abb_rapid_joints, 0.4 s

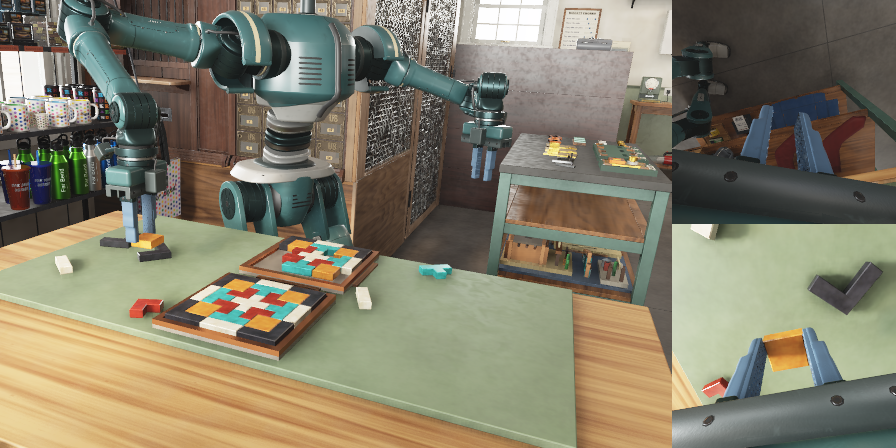R joints 43 103 -71 104 -87 61 -31, 285 -546 88, 1 0 -100, -55 83 -1, 39. L joints 60 51 -60 110 -106 101 -38, 433 239 144, 0 1 -100, 100 0 0, 24. Torso joints 440. Base. Camera 1211 -902 403, -72 63 -29, 65 76 5
T_ROB_R: MoveAbsJ [42.7,103.4,-70.8,104.4,-86.7,60.7,-31.5], vmax, fine, tool0;
T_ROB_R: g_MoveTo 38.8;
T_ROB_L: MoveAbsJ [60.0,50.9,-60.2,109.5,-106.1,101.4,-37.7], vmax, fine, tool0;
T_ROB_L: g_MoveTo 23.8;
Set_torso [440.4];
Set_base [0.0,0.0,0.0];

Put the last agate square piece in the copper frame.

T_ROB_R: MoveAbsJ [43.1,90.9,-63.5,112.4,-97.6,70.1,-7.8], vmax, fine, tool0;
T_ROB_R: g_MoveTo 34.9;
T_ROB_L: MoveAbsJ [60.0,51.0,-60.2,109.6,-106.1,101.3,-37.8], vmax, fine, tool0;
Set_base [0.1,-0.1,0.0];
